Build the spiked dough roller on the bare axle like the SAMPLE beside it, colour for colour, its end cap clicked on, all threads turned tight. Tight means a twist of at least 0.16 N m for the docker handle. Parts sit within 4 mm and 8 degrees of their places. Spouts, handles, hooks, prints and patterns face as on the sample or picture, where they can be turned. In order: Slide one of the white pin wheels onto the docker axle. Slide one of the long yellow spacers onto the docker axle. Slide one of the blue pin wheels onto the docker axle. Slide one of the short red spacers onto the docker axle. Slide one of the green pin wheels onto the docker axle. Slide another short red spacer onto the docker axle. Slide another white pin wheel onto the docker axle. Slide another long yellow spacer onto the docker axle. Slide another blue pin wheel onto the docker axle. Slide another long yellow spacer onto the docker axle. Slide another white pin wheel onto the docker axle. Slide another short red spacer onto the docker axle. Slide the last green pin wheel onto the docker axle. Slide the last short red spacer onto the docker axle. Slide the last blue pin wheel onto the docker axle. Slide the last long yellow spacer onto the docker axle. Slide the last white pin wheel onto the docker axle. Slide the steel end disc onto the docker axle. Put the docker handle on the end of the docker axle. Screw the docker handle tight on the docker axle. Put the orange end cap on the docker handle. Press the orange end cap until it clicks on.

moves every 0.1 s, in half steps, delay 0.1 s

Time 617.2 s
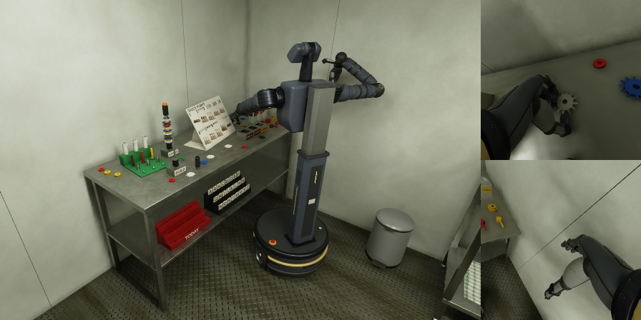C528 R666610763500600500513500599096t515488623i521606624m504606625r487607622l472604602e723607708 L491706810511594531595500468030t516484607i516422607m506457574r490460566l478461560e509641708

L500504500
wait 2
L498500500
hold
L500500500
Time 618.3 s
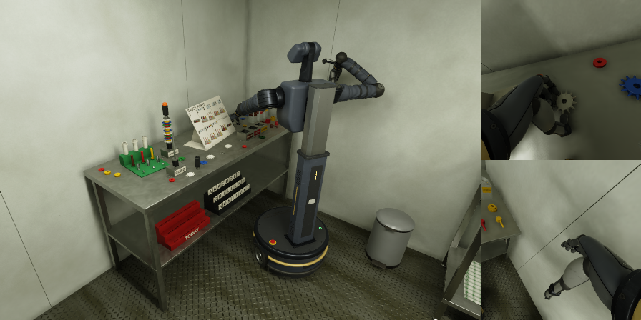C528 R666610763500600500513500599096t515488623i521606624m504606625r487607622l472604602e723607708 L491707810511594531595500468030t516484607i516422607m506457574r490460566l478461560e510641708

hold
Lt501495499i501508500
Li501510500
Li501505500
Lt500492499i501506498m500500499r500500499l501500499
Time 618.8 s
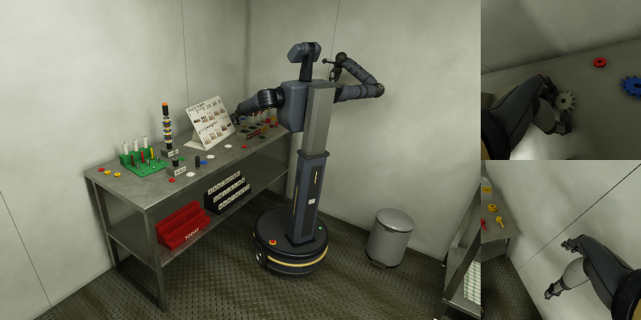C528 R666610763500600500513500599096t515488623i521606624m504606625r487607622l472604602e723607708 L491707810511594531595500468024t517482606i517428608m506457574r490460566l478461560e510641708

Lt501484496i502513494m500500497r500500497l501500497
Lt502477493i504520490
Lm500500497r500500497
Lt502476491i504521490m500500497r500500497l501500498
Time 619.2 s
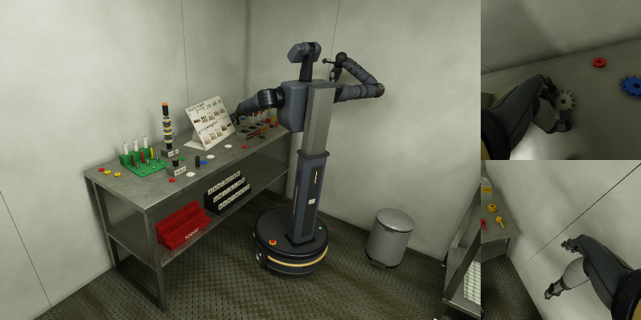C528 R666610763500600500513500599096t515488623i521606624m504606625r487607622l472604602e723607708 L491707810511594531595500468019t518477606i518430606m506456572r490460563l479461557e510641709

Lm500500497l501499498
Lt500478491i502520491m500500497r500500497l500500498
Lt500479491i502519491m500500497r500500497l500500498
L498490500t500481492i502518493m500500497l500500498
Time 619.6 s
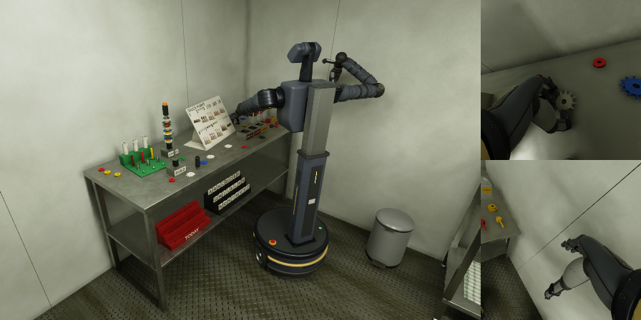C528 R666610763500600500513500599096t515488623i521606624m504606625r487607622l472604602e723607708 L491707810511594531595500468019t519477607i518430607m506456568r490460560l479460555e510641708

L499464498i503517493m500500497r500499497l500499498
L501430496500502500500t499486494i501513495m500500497l500499498e452478486
L504402491t498491496i500509497m500500497r500499497l500499498e442468483
L509388482t498492497i500507498m500499498r500499498e443466479
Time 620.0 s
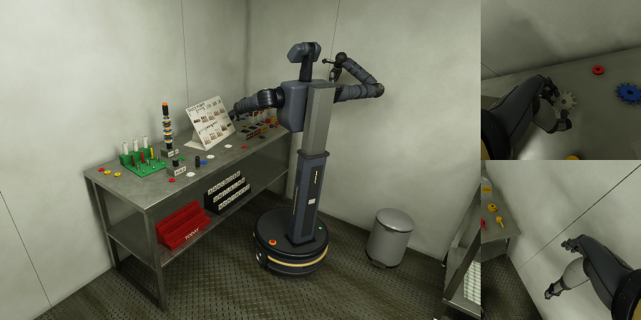C528 R666610763500600500513500599096t515488623i521606624m504606625r487607622l472604602e723607708 L491696810511594531594500467019t519477608i517430607m506456564r490459557l478459552e504639707

L511386472500502500500t498491496i501508497l500499499e444468476
L514392462500504498500t499490496m500499499r499498499e445468474
L512396452i502509497
L509402438498504500500t499489495i502510496
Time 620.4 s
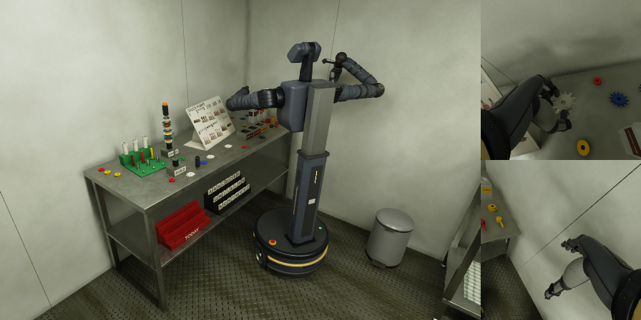C528 R666610763500600500513500599096t515488623i521606624m504606625r487607622l472604602e723607708 L494672802512594531594500465019t519477607i517430607m506455562r490458556l478458551e491632701

L508410428498504500500
L504418419500504500500
L497424413500504500500t499489496e444472444
L489432406499504498500e445474439
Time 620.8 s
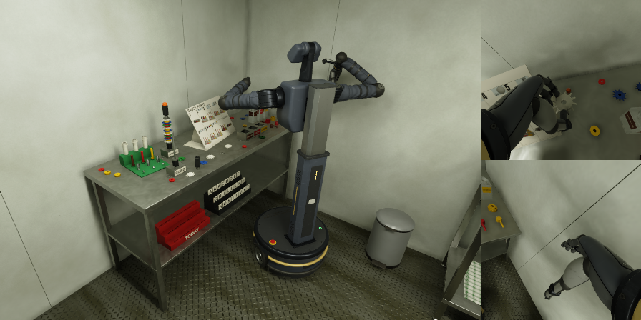C528 R666610763500600500513500599096t515488623i521606624m504606625r487607622l472604602e723607708 L495653786512594531593501463020t519477607i517430607m506455562r490457555l478458551e480628692

L482440400498504500500e449480431
L476446399498504500500
L470452399498506500500
L462460397498506500500
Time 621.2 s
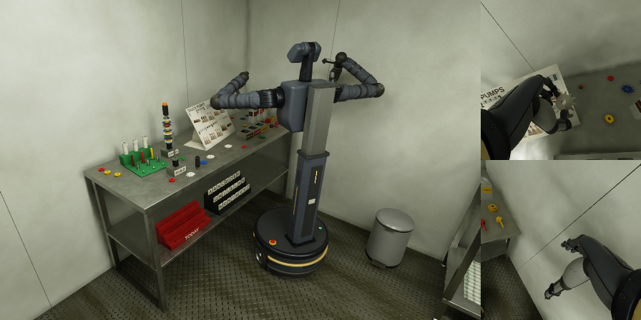C528 R666610763500600500513500599096t515488623i521606624m504606625r487607622l472604602e723606708 L491640764513594531592500460020t519477607i517430607m506455562r490457555l478458551e468623677

L458464397499504498500
L454468397499504498500
L449470398498506500500
L447472400500506500500e485460366
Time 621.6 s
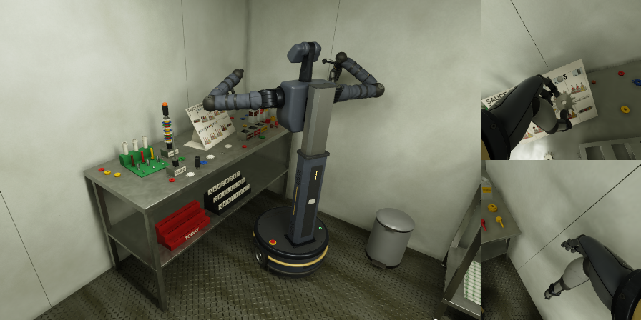C528 R666610763500600500513500599096t515488623i521606624m504606625r487607622l472604602e723607708 L481632741514594530590500457020t519477607i517430607m506455562r490457555l478458551e460619655

L447476400500504500500t499491496i501508497
L445478401498504500500t499495498i501505499
L442482403498506500500t498496498i500504499
L440484402500506500500m500500501
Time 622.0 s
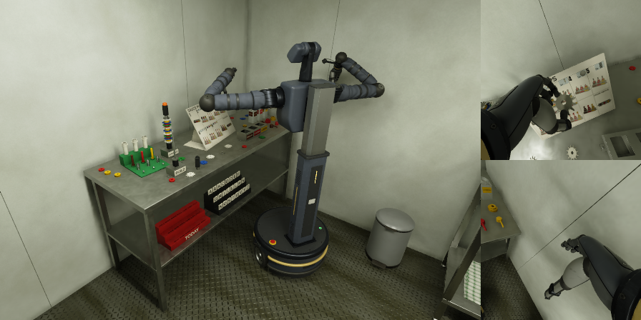C528 R666610763500600500513500599096t515488623i521606624m504606625r487607622l472604602e723607708 L469627719516594529588500453020t518477607i517430607m506455562r490457555l478458551e459609625

L438486402500504500500
L438488404500504500500t499495498e569450383
L436488403500504500500t499494497i501506498e570468402
L433490405500504500500t499493497
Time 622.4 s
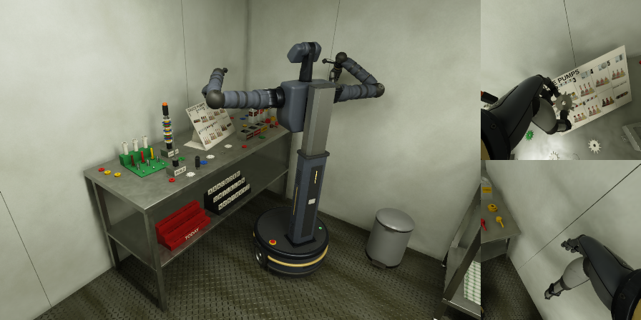C528 R666610763500600500513500599096t515488623i521606624m504606625r487607622l472604602e723607708 L456624698517594528587500450020t518477607i517430607m506455563r490457555l478458551e472596595

L433494405500504500500t499491497i501508497
L436498403498504500500t500490497i502509497
L438498404498504500500t500489496i502510496
L438500404500506502500
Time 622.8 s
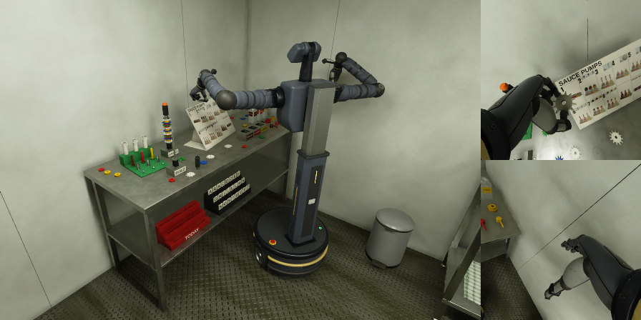C528 R666610763500600500513500599096t515488623i521606624m504606625r487607622l472604602e723606707 L441623676518594528585499447020t518477607i517430607m506455563r490457555l478458551e486593579

L438502404500506502500
L438504402e521524481
L441508400498504500500
L443510401
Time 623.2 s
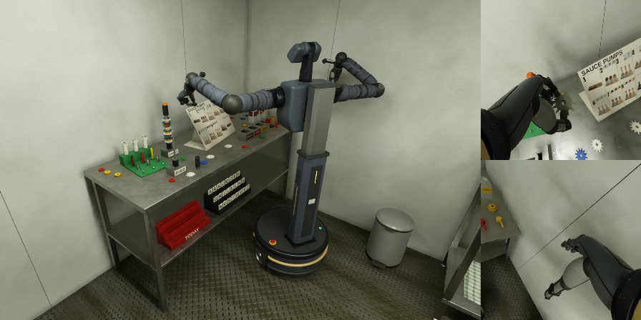C528 R666610763500600500513500599096t515488623i521606624m504606625r487607622l472604602e723606707 L427624655518594527583500445020t518477607i517430607m506455563r490457555l478458551e493596573

L445512399500504502500
L449514398500504502500
L454518397498504500500
L458522397498504500500
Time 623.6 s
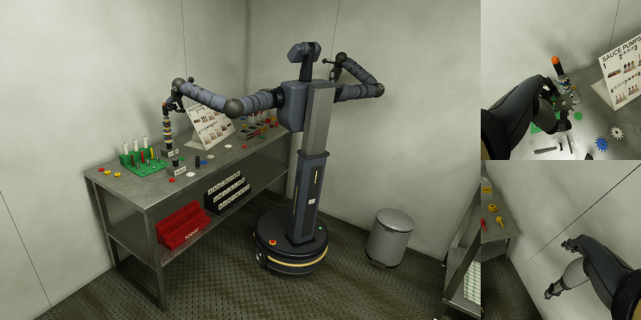C528 R666610763500600500513500599096t515488623i521606624m504606625r487607622l472604602e723607708 L415627632519594527582500442020t518477607i517430607m506455563r490457555l478458551e495601571

L463526396
L469530395500502502500
L478534393500504502500
L486532408
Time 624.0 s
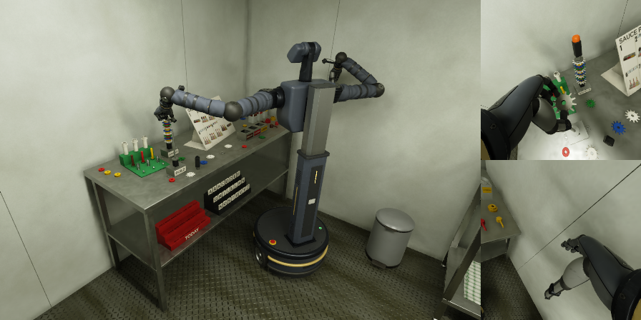C528 R666610763500600500513500599096t515488623i521606624m504606625r487607622l472604602e723607708 L408633608520594527580500440020t518477607i517430607m506455563r490457555l478458551e493604572

L494524433
L499516456
L500508477t499492498i501507498
L499502489t499495498i500504498m500500499
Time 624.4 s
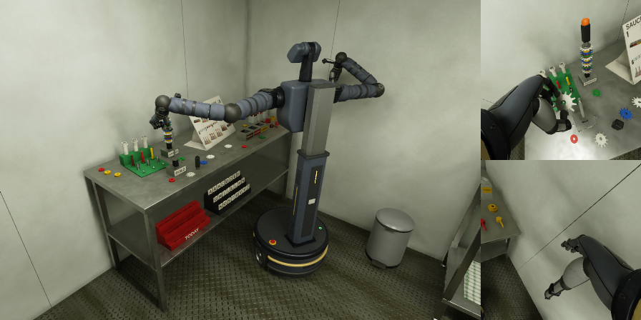C528 R666610763500600500513500599096t515488623i521606624m504606625r487607622l472604602e723607708 L406638595520594526580500440020t518477607i517430607m506455563r490457555l478458551e492606573

hold
L500500500
Li501504499
Li501505499
Lt499494498
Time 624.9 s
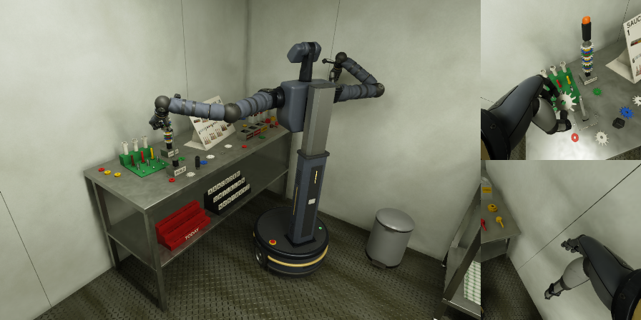C528 R666610763500600500513500599096t515488623i521606624m504606625r487607622l472604602e723607708 L406638594520595526580500440020t518477607i517430607m506455562r490457555l478458551e491607573

hold
hold
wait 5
L512500518499502496500
L522500535498502493500
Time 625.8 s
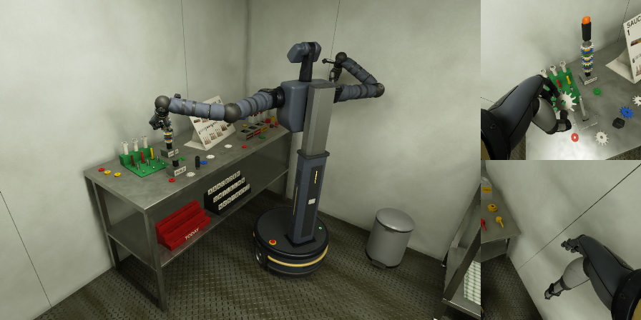C528 R666610763500600500513500599096t515488623i521606624m504606625r487607622l472604602e723607708 L406638594520595526580500440020t518477607i517430607m506455562r490457555l478458551e491606573

L523500539496500493500
L520502534496500493500
L513510522
L504516507500500498500
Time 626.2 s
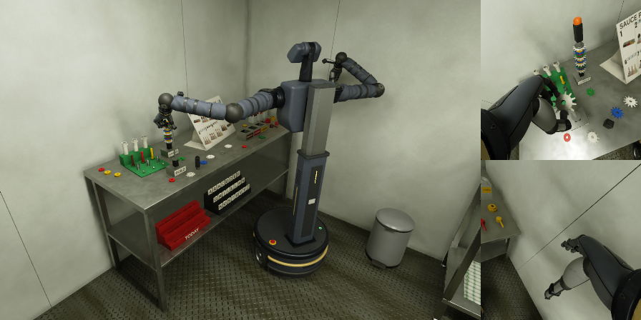C528 R666610763500600500513500599096t515488623i521606624m504606625r487607622l472604602e723607708 L411638602525594523579494439020t518477607i517430607m506455562r490457555l478458551e494606571

L500520500
L500524500
L500526500
L500522500
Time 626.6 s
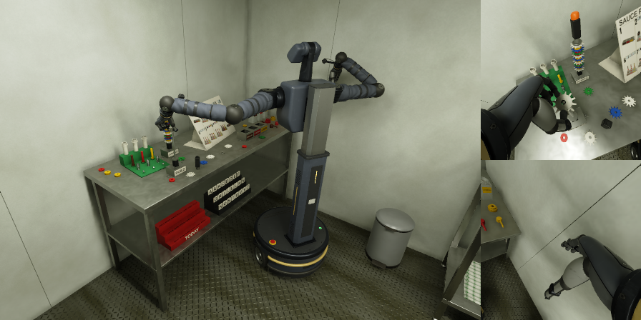C528 R666610763500600500513500599096t515488623i521606624m504606625r487607622l472604602e723607708 L412643603526594523579493439020t518477607i517430607m506455562r490457555l478458551e495608571

L500514500
hold
hold
hold
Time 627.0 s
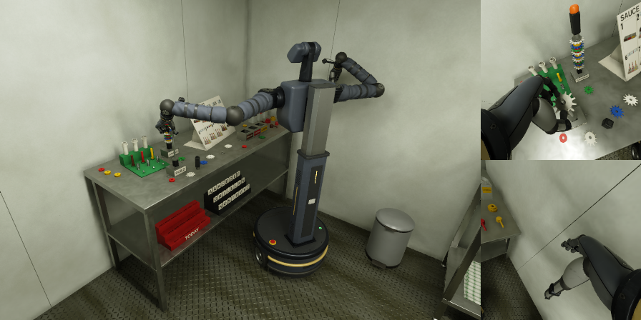C528 R666610763500600500513500599096t515488623i521606624m504606625r487607622l472604602e723607708 L412646603526594523579493439020t518477607i517430607m506455562r490457555l478458551e495609571

L500524500
L500550500
L500570500
L500584500
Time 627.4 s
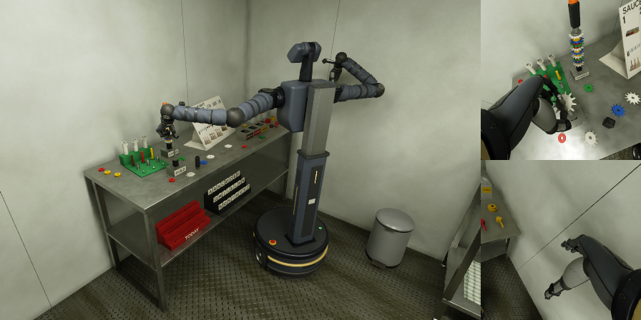C528 R666610763500600500513500599096t515488623i521606624m504606625r487607622l472604602e723607708 L412654603526594523579493439020t518477607i517430607m506455562r490457555l478458551e495611571

L500588500i501506498m500500501
L502586500t500493498i501507498
L502582500t500492497i501508497
L500572498t499490497i501509497
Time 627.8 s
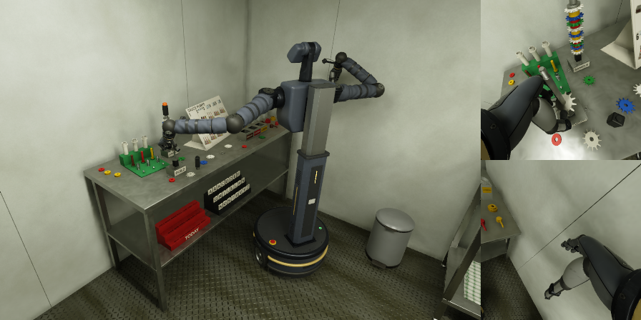C528 R666610763500600500513500599096t515488623i521606624m504606625r487607622l472604602e723607708 L412673603526594523579493439020t518477607i517430607m506455563r490457555l478458551e495619572

L500552500t500489496i502510496
L500532500t500488496i502511496
L502514500t500490497i502509497
Lt500494498i501506498m500500499
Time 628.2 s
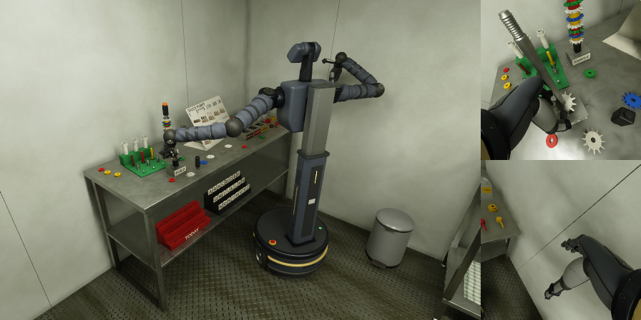C528 R666610763500600500513500599096t515488623i521606624m504606625r487607622l472604602e723607708 L412684603526594523579493439020t518477607i517430607m506455563r490457555l478458551e495625573

Lt499495498i500505498
L500500500
Lt499496499i500504499
Lt500499500i500501500
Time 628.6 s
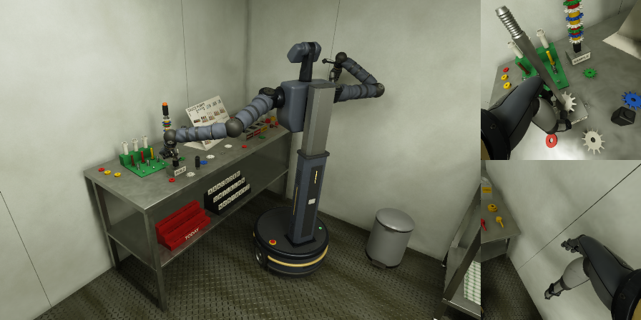C528 R666610763500600500513500599096t515488623i521606624m504606625r487607622l472604602e723607708 L412684603526594523579493439020t518477607i517430607m506455562r490457555l478458551e495625573

Lt500501500i500499500
Lt500502500i500498500
Lt500504500i500496500
Lt500505500i500495500
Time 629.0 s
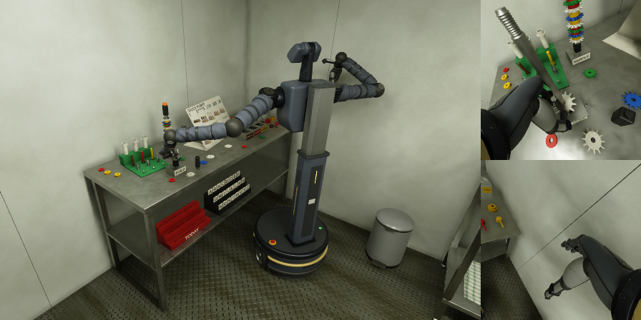C528 R666610763500600500513500599096t515488623i521606624m504606625r487607622l472604602e723607708 L412684603526594523579493439022t518479607i517428607m506455562r490457555l478458551e495625573

Lt498504500i499495500m500501505r500502504l500501504
Lm500502507r500501503l500501503
Li500499500m500502508r500502507l501502506
Lm500500506r500501504l501501502
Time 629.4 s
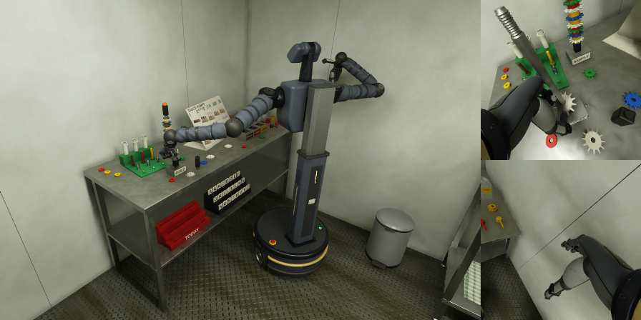C528 R666610763500600500513500599096t515488623i521606624m504606625r487607622l472604602e723607708 L412684603526594523579493439028t516483607i516423607m506457567r490458559l478459554e495625573

Lt500499499m500499505l501502503
Lr500500502l501501503
Lm500500502
L499496498t499502501i499498500m500500501r500500502
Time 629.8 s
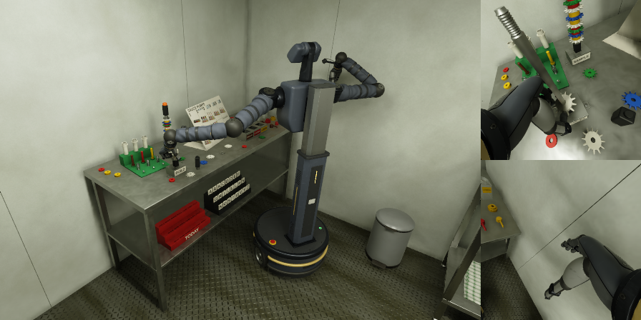C528 R666610763500600500513500599096t515488623i521606624m504606625r487607622l472604602e723607708 L412684603526594523579493439028t516482606i517423607m506456573r490460563l479461558e495625573

L491482487r500500502
L481466477r500500502l500500501
L467462461t500501500
L454464447
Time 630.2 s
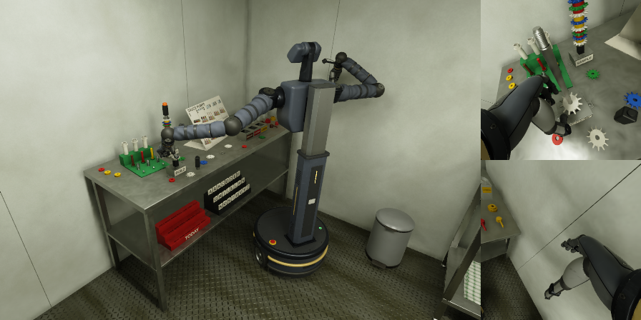C528 R666610763500600500513500599096t515488623i521606624m504606625r487607622l472604602e723607708 L409679599526594523579494439031t515484607i516421607m506456574r490460565l479461559e493623574

L450452454
L452420479
L463392509
L479382540500500500500
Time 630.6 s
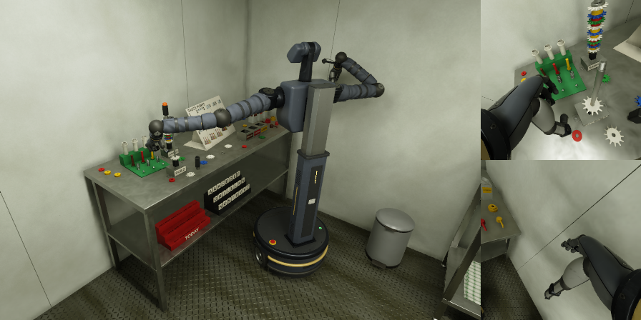C528 R666610763500600500513500599096t515488623i521606624m504606625r487607622l472604602e723607708 L398664592526594524579494439031t516485607i516421607m506456574r490460566l479461560e480617584

Re500500502 L495382561e507448487
L505386571
L511392579
L517398587502500500500
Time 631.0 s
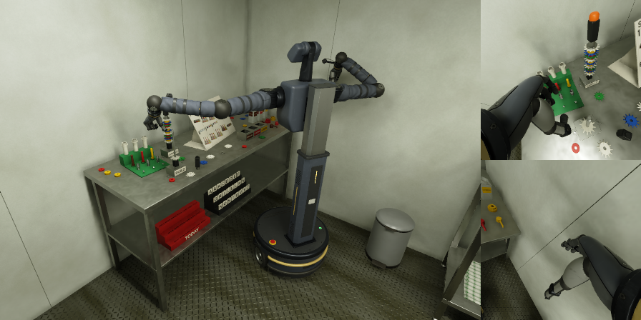C528 R666610763500600500513500599096t515488623i521606624m504606625r487607622l472604602e723607708 L398639605526594524579494439031t516485607i516421607m506456574r490460566l479461560e479605584

L524404593
L531410597
L536418600502500499500
L540424603
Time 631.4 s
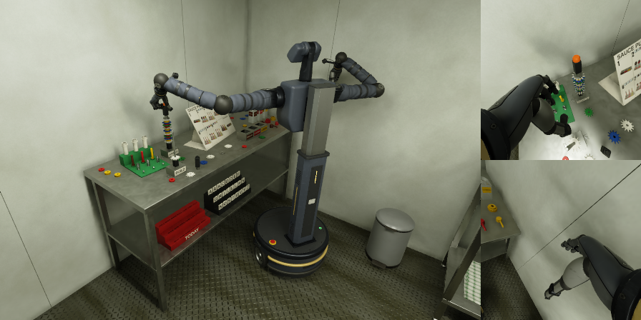C528 R666610763500600500513500599096t515488623i521606624m504606625r487607622l472604602e723607708 L403618626525594524579494439031t516485607i516421607m506456574r490460566l479461560e481599582

L543432606
L547440607502500500500
L550446610
L556454611504500499500
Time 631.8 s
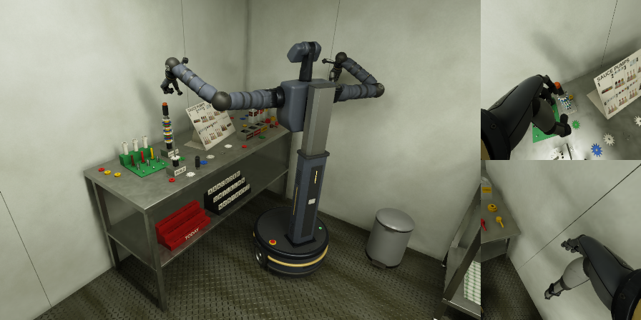C528 R666610763500600500513500599096t515488623i521606624m504606625r487607622l472604602e723607708 L413603649525594525579495439031t516485607i516421607m506456574r490460566l479461560e480596585

L560464612
L562472613e475494535
L564480613
L566490614502500500500
